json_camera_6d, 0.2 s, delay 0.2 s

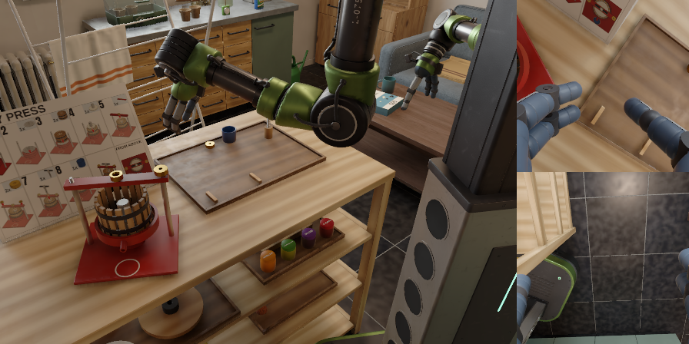R 519 -237 1358, -3 80 60, 77 -37 52, 126, tips 0 -75 146, 12 74 147, -12 74 147. L -193 -126 1033, -29 67 69, 40 -57 72, 38, tips 0 28 146, 12 -27 147, -12 -27 146. Base. Camera 718, 0 -83 -56
{"right": {"position": [0.519, -0.237, 1.358], "rotation": [-0.639, -0.476, 0.605, 0.769, -0.369, 0.522], "gripper": 0.126, "thumb": [0.000, -0.075, 0.146], "index": [0.012, 0.074, 0.147], "middle": [-0.012, 0.074, 0.147]}, "left": {"position": [-0.193, -0.126, 1.033], "rotation": [-0.869, -0.484, 0.106, 0.404, -0.568, 0.717], "gripper": 0.038, "thumb": [0.000, 0.028, 0.146], "index": [0.012, -0.027, 0.147], "middle": [-0.012, -0.027, 0.146]}, "base": [0.000, 0.000, 0.000]}

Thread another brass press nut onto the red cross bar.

{"right": {"position": [0.518, -0.237, 1.358], "rotation": [-0.639, -0.476, 0.604, 0.769, -0.369, 0.522], "gripper": 0.126, "thumb": [0.000, -0.075, 0.146], "index": [0.012, 0.074, 0.147], "middle": [-0.012, 0.074, 0.147]}, "left": {"position": [-0.173, -0.182, 1.163], "rotation": [-0.874, -0.465, 0.139, 0.430, -0.610, 0.666], "gripper": 0.038, "thumb": [0.000, 0.028, 0.146], "index": [0.012, -0.027, 0.147], "middle": [-0.012, -0.027, 0.146]}, "base": [0.000, 0.000, 0.000]}
